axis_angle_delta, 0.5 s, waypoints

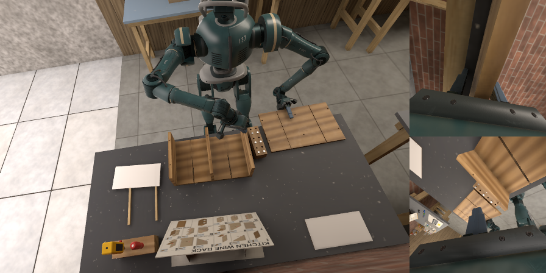R 497 0 267, 3 50 -87, -54 -72 -44, 0. L 325 337 8, 100 1 -1, 1 0 100, 44. Base. Camera 962 -175 1105, -49 -1 -87, 13 99 -8

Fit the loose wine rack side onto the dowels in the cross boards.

right position: 0.1 0.0 -0.1; rotation: -0.10 0.99 -0.08 0.1
left position: 0.8 0.1 0.0; rotation: -0.06 -0.81 0.58 0.8; gripper: 0.0
base: 0.0 0.0 0.0
